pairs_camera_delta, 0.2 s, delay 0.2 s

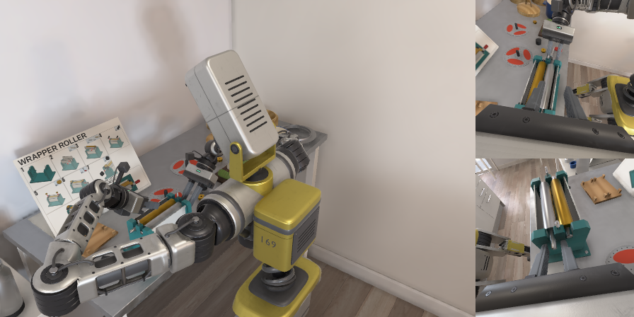R -174 145 1386, -45 87 -20, -81 -30 51, 24. L -263 132 1207, 47 20 86, 81 30 -51, 38. Base. Camera 1794, -1 -86 -51

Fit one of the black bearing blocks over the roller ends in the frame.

R: position x=+10 y=-28 z=-1 rotation rx=+0.0 ry=+0.4 rz=-0.1 | L: position x=-35 y=+9 z=-14 rotation rx=-3.2 ry=-6.1 rz=-2.5 grip=+35 | base forward=+0 left=+0 turn_left=+0.0
